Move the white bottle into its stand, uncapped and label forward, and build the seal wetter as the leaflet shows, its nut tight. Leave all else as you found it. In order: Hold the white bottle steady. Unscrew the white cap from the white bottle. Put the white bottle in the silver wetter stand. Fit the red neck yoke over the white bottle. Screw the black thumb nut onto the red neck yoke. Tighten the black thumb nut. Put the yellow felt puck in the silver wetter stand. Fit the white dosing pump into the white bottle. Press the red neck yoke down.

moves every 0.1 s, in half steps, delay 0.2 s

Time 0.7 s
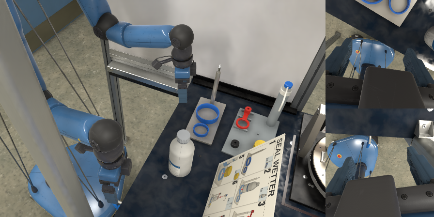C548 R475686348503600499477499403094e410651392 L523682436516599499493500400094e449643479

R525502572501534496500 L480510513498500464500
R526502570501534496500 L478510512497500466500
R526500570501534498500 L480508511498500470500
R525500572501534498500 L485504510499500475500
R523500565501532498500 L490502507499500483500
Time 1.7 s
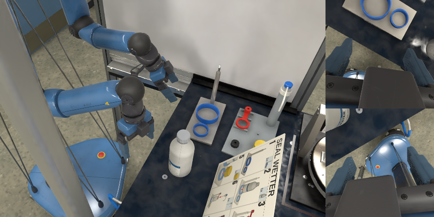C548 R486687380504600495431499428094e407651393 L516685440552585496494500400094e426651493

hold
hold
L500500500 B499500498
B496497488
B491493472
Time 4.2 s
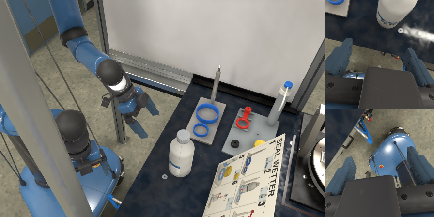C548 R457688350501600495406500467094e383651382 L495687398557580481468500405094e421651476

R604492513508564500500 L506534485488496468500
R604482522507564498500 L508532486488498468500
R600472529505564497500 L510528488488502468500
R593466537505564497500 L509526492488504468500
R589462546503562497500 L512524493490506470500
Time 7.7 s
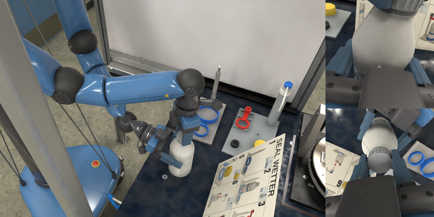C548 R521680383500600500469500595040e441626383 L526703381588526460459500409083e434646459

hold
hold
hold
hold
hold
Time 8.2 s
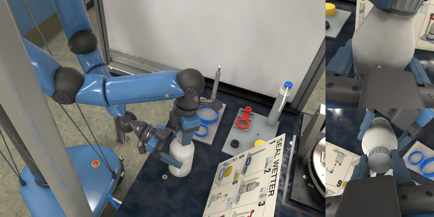C548 R521680383500600500470500595040e442626383 L526703381588526460459500409083e434646459

R500500500500456500500
R500500500500414500500
R501498498500396500500
R500500500500392500500
R500500500500394500500
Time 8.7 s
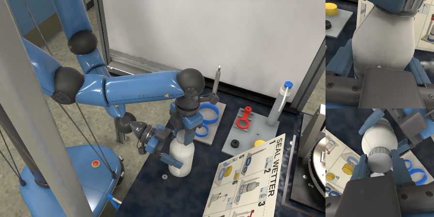C548 R521680383500600500420500561040e442626383 L526703381588526461460500409083e434646459

R498500499500396500500
R498500499500398500500
R500500500500398500500
R500500500500398500500
R500500500500396500500
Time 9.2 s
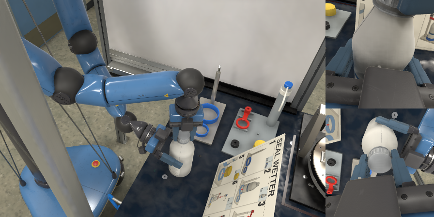C548 R521680383500600500403500476040e441626383 L526703381588526460459500409083e434646459

R498500499500396500500
R498500499499398502500
R498500499499398502500
R498500499500396500500
R498500499500396500500
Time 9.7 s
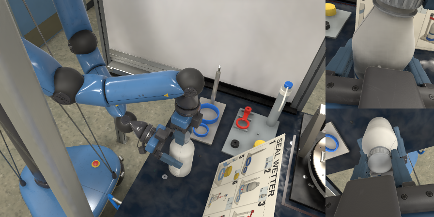C548 R521679383500600500466500406040e441626383 L526703381588526460459500409083e434646459

R498500499499398502500
R500500500499398502500 L500500500
R500500500499396502500
R498500499499396502500
R498500499500398500500
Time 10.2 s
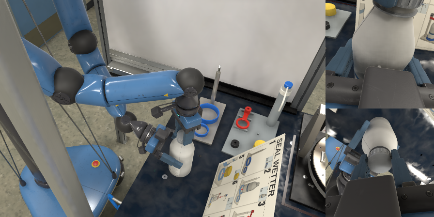C548 R521679383500600500567500426040e441626383 L526703381588526460459500409083e434646459

R498500499499398502500
R498500499499398502500
R498500499499396502500
R498500499499396502500
R498500499499398502500
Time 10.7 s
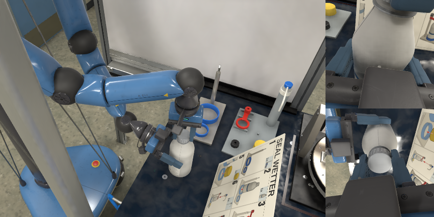C548 R521679383501600500600499504040e441626383 L526703381588526460459500409083e434646459

R498500499499398502500
R500500500500396500500
R500498500500404500500
R500486500500442500500
R500474500500480500500
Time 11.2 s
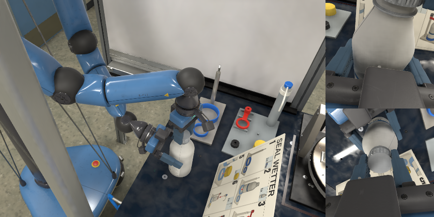C548 R521679383500600500549500587040e442626383 L525703381588526460459500409083e434646459

R500468500
R500468500
R500480500
hold
hold
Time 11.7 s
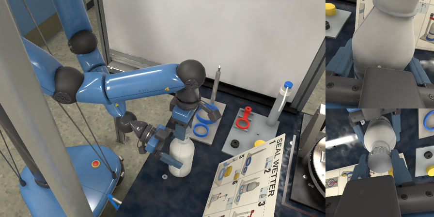C548 R521672383500600500546500589040e442625383 L526703381588526460459500409083e434646459

L500500500500500500511
hold
hold
hold
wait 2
R497496497500502500500 L496498501
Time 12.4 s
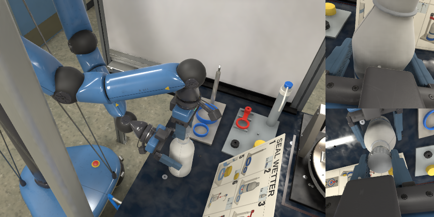C548 R521672383500600500546500589040e442625383 L526703381588526460459500409094e434646459

R486490477500516500500 L479498508
R469484456500534500500 L460498518
R452494436500554500500 L436500527
R441514429500566500500 L419498535
R442544435500570500500 L423498543501498502500
R448570450500568500500 L437498546504496507500
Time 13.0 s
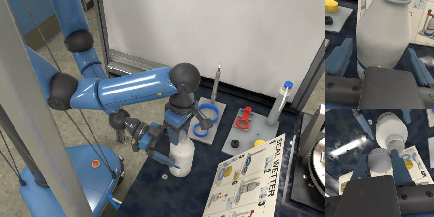C548 R513671372500600500571500570040e434632378 L515703385588526460459500409094e424650470

R459588468499562502500 L449498556506494514500
R468598480499560502500 L453496570508492521500
R474600495500558500500 L455494579511492528500
R478602504501556498500 L452492580512492531500
R485602516499554498500 L452490580512494531500
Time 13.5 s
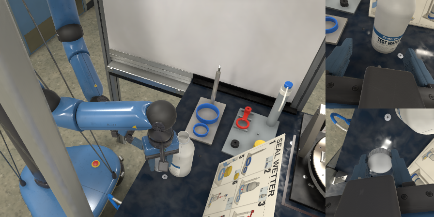C548 R501693361499600501599501516040e423639375 L498702401585540467464500407094e413651490

R491598524498550499500 L454490580512494532500
R499584525498538499500 L455490579512494532500
R503568520498524499500 L455488577512496532500
R503550511 L455486577511498534500
R501534504 L453486576511498534500
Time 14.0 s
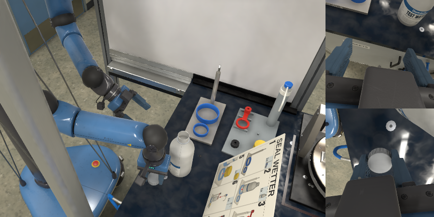C548 R499719366500600500596500472040e423639377 L485699423570567477468500405094e402648506

R500516500501500498500 L451484575513498533500
L451482575513500533500
R498502499 L452482574511500534500
L450482573511500534500
L450480573513500535500
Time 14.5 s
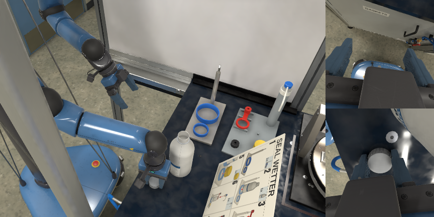C548 R499725367501600500595499469040e425638377 L471694444545588485468500405094e390644511

L447478574513502533500
L446478574513502533500
L446478574513500533500
L452480565512500531500
L462484552512500524500
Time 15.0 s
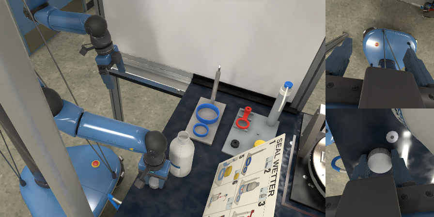C548 R499725367501600500595499469040e425639377 L455688465512599495466499406094e377641505

L479492529508500515500
L495498511
hold
hold
hold
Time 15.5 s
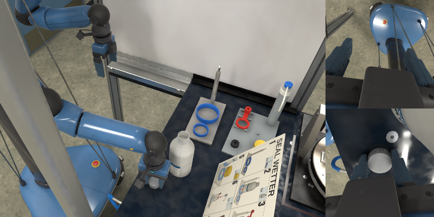C548 R499725367501600500595500469040e425639377 L449685472500600500465500406094e376641500

hold
R500502500499500502522
hold
R500502500500500500500
hold
L500500500
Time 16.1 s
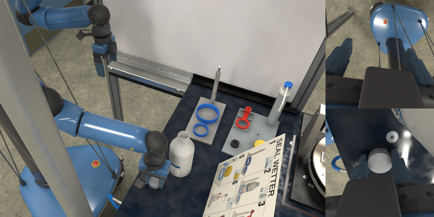C548 R499726367500600500595500469054e425638377 L449685472500600500466500406094e376641500

hold
R500486500
R500464500
R496440501500512500500
R492422500500532500500
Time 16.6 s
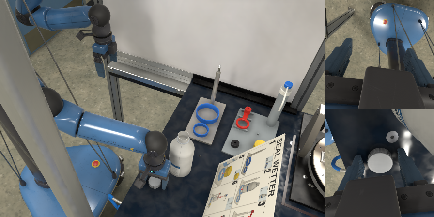C548 R499722367500600500595500469062e423639377 L449685472500600500466500406094e376641500

R491408502502550501500
R497398510502562501500
R507396521502568501500
R515398529500568500500
R528400533499568502500
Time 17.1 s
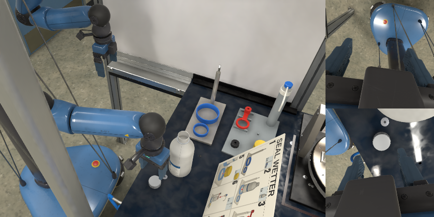C548 R498699368501600501575500434062e418642379 L449685472500600500466500406094e376641500

R540404536499568502500
R555414539499570502500
R570430539501574502500
R574450532502572501500
R568472524500560500500
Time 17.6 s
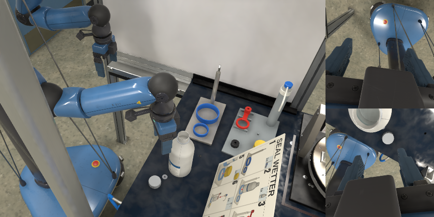C548 R511672379500600500511500401062e433633382 L449685472500600500466500406094e376641500

R548486514500542500500
R519494506
R502498501501504498500
R498500499
hold
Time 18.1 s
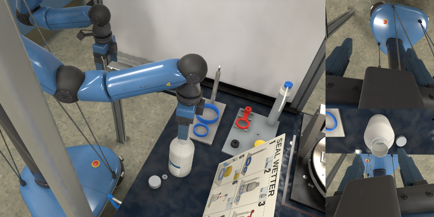C548 R521669383500600500479500402062e443625383 L449685472500600500466500406094e376641500

R500508500
R502522501
R501536502
R501544502
R500542500500500500481
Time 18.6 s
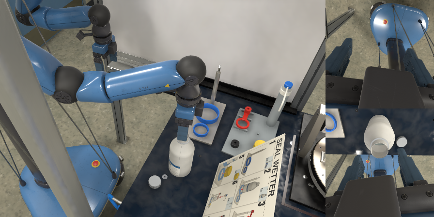C548 R521673383500600500479500402062e442625383 L449685472500600500466500406094e376641500

R498534499
R500522500
R500510500
hold
R500500500500500500460
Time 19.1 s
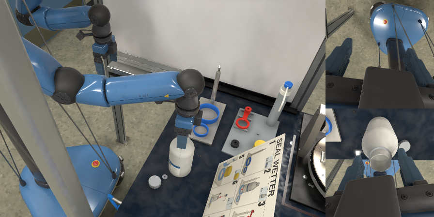C548 R521681383500600500479500402043e442626383 L449685472500600500466500406094e376641500

R500498500500500500460
R499498502500500500490
R499500502500500500490
R500500500500500500490
R500500500500500500490
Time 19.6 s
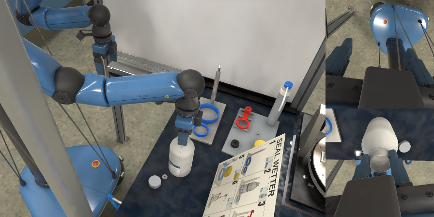C548 R521681383500600500479500402036e442626383 L449685472500600500466500406094e376641500

hold
hold
hold
hold
R500480500
